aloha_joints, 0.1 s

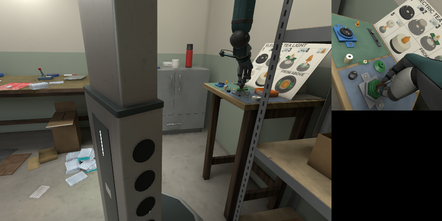R joints 1 83 95 -35 0, 566 2 862, 0 0 -100, 100 -2 0, 4, tips 15 33 124, 16 59 125, 6 44 72. Torso joints 936. Base. Camera -270 -431 1034, 58 73 -36, 79 -61 2
[0.025, 1.451, 1.653, -0.611, -0.002, 0.04, 0.015, 0.033, 0.124, 0.016, 0.059, 0.125, 0.006, 0.044, 0.072, 0.936, 0.000, 0.000, 0.000]

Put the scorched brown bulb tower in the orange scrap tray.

[0.025, 1.440, 1.664, -0.611, -0.001, 0.00, 0.016, 0.043, 0.121, 0.017, 0.049, 0.122, 0.006, 0.044, 0.069, 0.936, 0.000, 0.000, 0.000]
